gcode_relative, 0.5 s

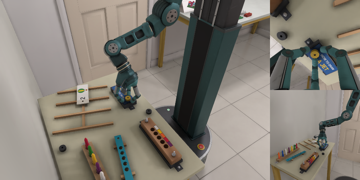R 383 59 41, 1 0 -100, 45 -89 0, 36, tips 0 -26 152, 23 13 152, -23 13 152. Base. Camera 654 673 678, -34 -67 -66, -89 46 -1

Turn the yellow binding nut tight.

G91 G1 X0.2 Y0.5 Z0.0 A0.0 B0.2 C58.5 S35.4
